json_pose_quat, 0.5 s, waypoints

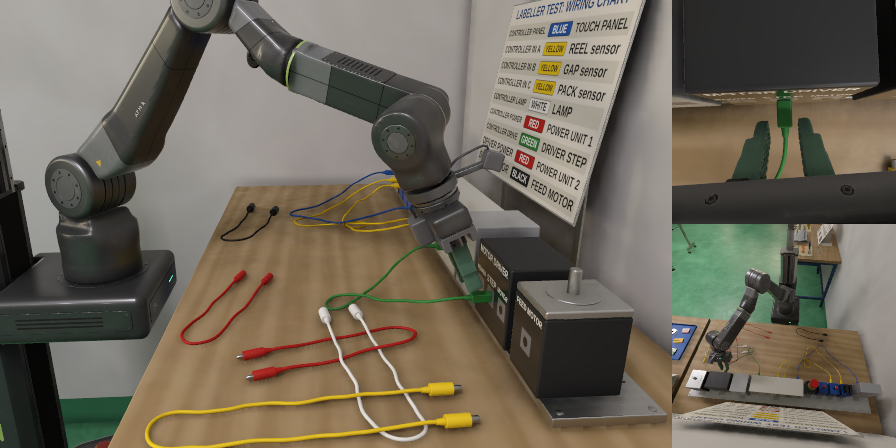R 683 -340 942, 42 2 -91, 4 -100 0, 25. Base. Camera 455 -1025 1242, 6 95 -30, 100 -7 -1
{"arm": {"position": [0.683, -0.340, 0.942], "rotation": [0.006, -0.977, -0.019, -0.213], "gripper": 0.025}, "base": [0.000, 0.000, 0.000]}

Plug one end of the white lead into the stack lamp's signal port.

{"arm": {"position": [0.603, -0.331, 0.955], "rotation": [0.070, -0.924, -0.318, -0.201], "gripper": 0.030}}
